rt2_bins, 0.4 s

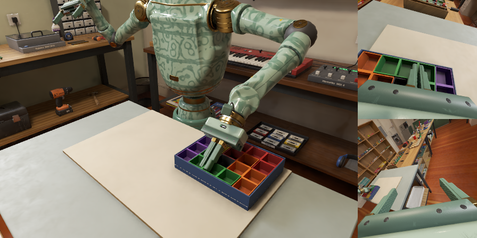R 435 -410 1135, 79 45 -42, 39 -89 -23, 110. L 575 509 853, 78 -1 -63, -2 -100 -1, 4. Camera 1000 815 1275, -64 -60 -48, -67 74 -3

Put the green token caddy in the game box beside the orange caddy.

0 128 128 128 128 128 128 0 128 128 126 127 128 128 189
